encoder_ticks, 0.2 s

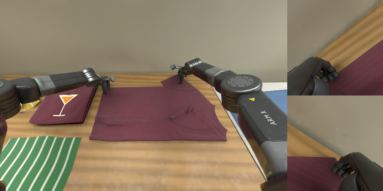R joints 84 16 -114 28 -88 34 -153, 737 -260 817, 3 0 -100, 99 -10 3, 43, tips 14 18 124, 21 76 126, 4 76 125, -12 76 122, -28 78 109. L joints 87 37 -110 73 57 -40 58, 639 243 816, 2 0 -100, -100 0 -2, 40, tips 15 -19 124, 21 -74 125, 4 -74 125, -12 -75 121, -28 -77 110. Torso joints 284. Base. Head 0 46. Camera 96 1 1372, 66 0 -75, 0 -100 0
3000,2231,753,2364,1050,2432,310,43,14,18,124,21,76,126,4,76,125,-12,76,122,-28,78,109,3038,2471,801,2880,2701,1595,2712,40,15,-19,124,21,-74,125,4,-74,125,-12,-75,121,-28,-77,110,284,0,0,2048,2048,2569

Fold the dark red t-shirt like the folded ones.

3005,2243,738,2395,1033,2425,341,34,15,22,124,21,71,126,4,70,125,-12,71,122,-28,73,109,3043,2474,784,2890,2693,1603,2730,31,15,-24,124,21,-70,125,4,-69,125,-12,-70,121,-28,-73,110,284,0,0,2048,2048,2569
